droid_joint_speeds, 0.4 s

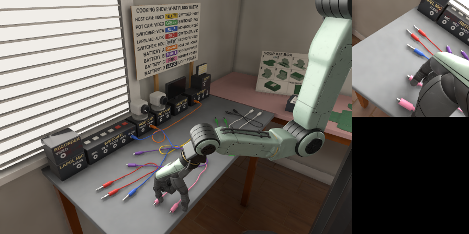R joints -47 -5 110 -14 -83 51, 389 300 38, -20 15 -97, 98 -2 -21, 50, tips 19 9 149, 19 103 150, 8 53 89, -14 48 80. Torso joints 724. Base. Camera 115 727 635, 46 -75 -48, -85 -52 1

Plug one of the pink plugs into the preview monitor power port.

[0.36, -0.18, 0.16, 0.24, 0.34, -0.23, 0.71, 0.003, 0.030, -0.047, 0.004, -0.028, -0.041, 0.000, 0.000, 0.000, 0.000, 0.000, 0.000, 0.000, 0.000, 0.000, 0.000]
